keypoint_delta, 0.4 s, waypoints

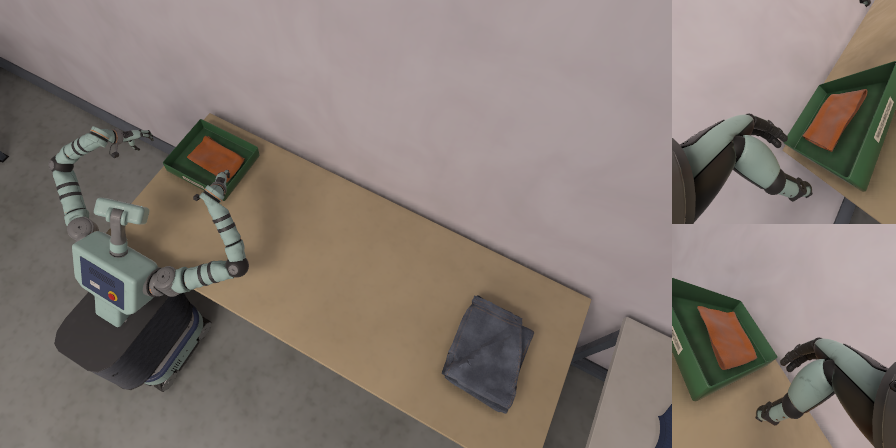R -437 1718 1022, 3 96 26, 13 -26 96, 60, tips 12 3 105, 18 75 105, 4 76 105. L -807 1720 1227, 21 96 15, -78 26 -57, 60, tips 12 -3 105, 18 -76 105, 4 -76 105. Base. Camera 2741, 2 90 44, 100 -2 0

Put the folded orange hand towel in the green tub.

R501500500499501498499502498t500500500i500500500m500500500 L500500501495502495502500500t500500500i500500500m500500500 B500500500
